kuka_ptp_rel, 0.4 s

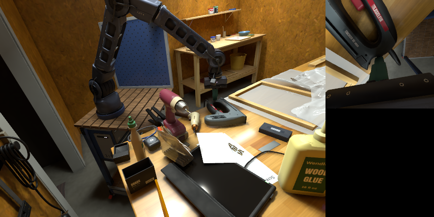R joints -74 33 22 102 -16 48 95, 137 635 957, 0 0 -100, 15 -99 0, 0. Camera 979 650 1396, -81 -32 -49, -29 95 -14

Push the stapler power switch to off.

PTP_REL {A1 0.12, A2 -0.85, A3 0.34, A4 -0.31, A5 0.40, A6 1.10, A7 -0.45}
GRIP(0.4)
